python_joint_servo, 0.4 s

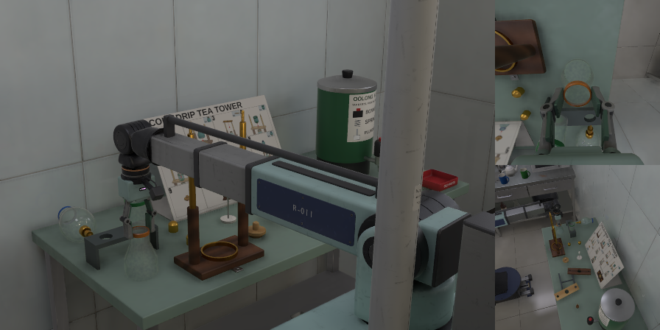R joints -5 90 132 132 0 -90 5, 771 64 118, 0 0 -100, 0 100 0, 47. Torso joints 684. Base. Camera -512 799 791, 72 -60 -33, -64 -77 0
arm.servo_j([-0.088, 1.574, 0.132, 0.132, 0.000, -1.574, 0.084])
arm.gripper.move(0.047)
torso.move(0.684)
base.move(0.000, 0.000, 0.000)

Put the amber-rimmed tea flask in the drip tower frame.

arm.servo_j([-0.087, 1.588, 0.130, 0.130, 0.000, -1.588, 0.082])
arm.gripper.move(0.037)
